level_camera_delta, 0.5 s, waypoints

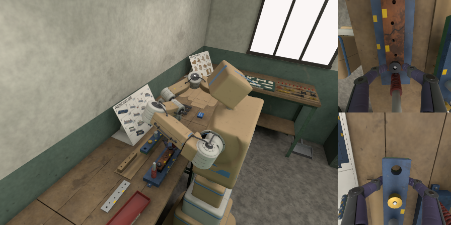R 18 882 1110, 1 100 1, 89 0 -45, 42, tips 0 -28 145, 0 31 146. L 73 859 908, 0 100 0, -90 0 44, 32, tips 0 25 146, 0 -24 146. Base. Camera 938, 4 55 84, 100 -7 0

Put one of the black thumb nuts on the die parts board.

R500500500500500500485t500541479i500443463 L498500501500500500489t500494500i500504500 B500500500
